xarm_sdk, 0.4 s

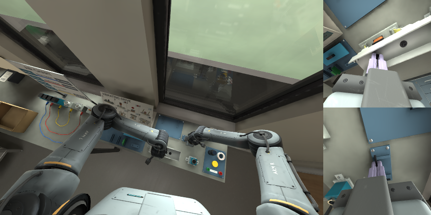R 311 -202 16, 0 0 -100, 99 -15 0, 5. L 207 23 147, 0 0 -100, -75 -67 0, 9. Base. Head 8 69. Camera 215 8 967, 36 5 -93, 14 -99 0
right.set_servo_cartesian([310.7, -202.1, 15.8, -179.8, 0.1, 81.3])
right.set_gripper_position(42)
left.set_servo_cartesian([206.5, 23.4, 146.9, 179.9, 0.2, -48.2])
left.set_gripper_position(78)
base.move(0.0, 0.0, 0.0)
head.move(8.1, 68.8)

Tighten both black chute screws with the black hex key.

right.set_servo_cartesian([310.8, -202.1, 15.9, -179.8, 0.0, 81.3])
right.set_gripper_position(0)
left.set_servo_cartesian([206.9, 23.4, 147.7, 179.9, -0.2, -96.5])
left.set_gripper_position(0)
base.move(-0.1, 0.2, 0.0)
